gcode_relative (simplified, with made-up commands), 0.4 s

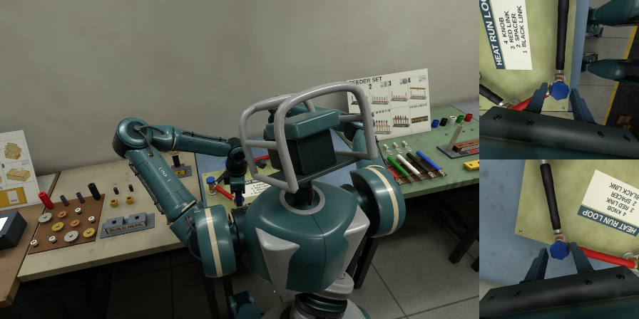R 533 -118 94, 0 0 -100, -52 85 0, 44. L 307 97 94, 0 0 -100, -98 22 0, 44. Base. Camera -394 220 822, 77 -15 -62, -23 -97 -6

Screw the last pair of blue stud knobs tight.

T1 G91 G1 X0.0 Y0.0 Z0.0 A0.0 B0.0 C0.3 S24.2
T2 G91 G1 X0.0 Y0.0 Z0.0 A0.0 B0.0 C-0.2 S22.3
